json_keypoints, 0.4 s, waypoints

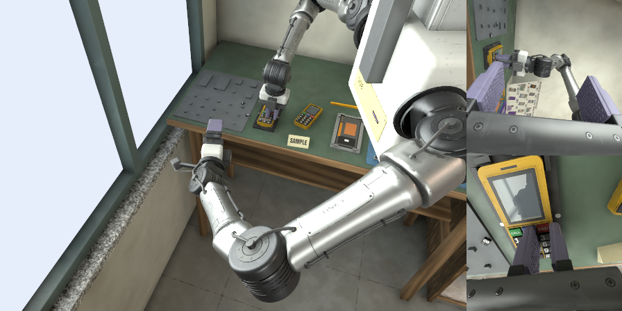R 245 -346 897, 0 0 -100, -93 36 0, 17. L 445 -81 1045, -12 -99 0, 0 0 100, 94. Base. Camera 433 661 1787, -3 -67 -74, -100 4 1
{"right": {"points": [244.7, -345.8, 1016.7, 262.1, -352.6, 896.8, 227.8, -339.4, 896.7]}, "left": {"points": [459.9, 37.8, 1045.0, 444.9, -81.4, 1101.8, 445.2, -81.2, 987.8]}, "base": [0.0, 0.0, 0.000]}

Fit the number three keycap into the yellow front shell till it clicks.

{"right": {"points": [244.8, -345.5, 1021.7, 261.8, -352.6, 901.7, 227.7, -339.0, 901.7]}, "left": {"points": [458.4, 38.4, 1044.5, 444.4, -80.8, 1101.6, 444.4, -80.9, 987.6]}, "base": [-0.3, -0.5, -0.001]}
